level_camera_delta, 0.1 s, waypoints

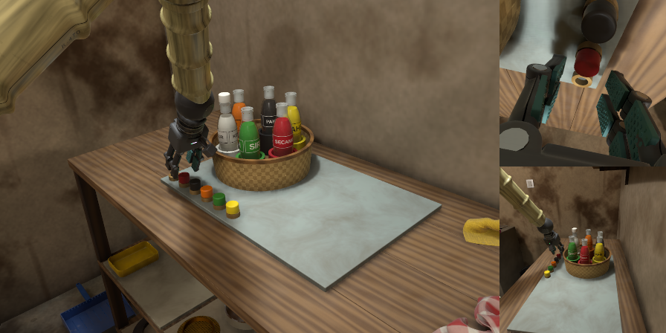R -206 507 1038, -28 87 41, -82 1 -57, 48. Camera 581, -3 45 89, 100 6 0

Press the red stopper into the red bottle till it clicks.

R496514506500500500500
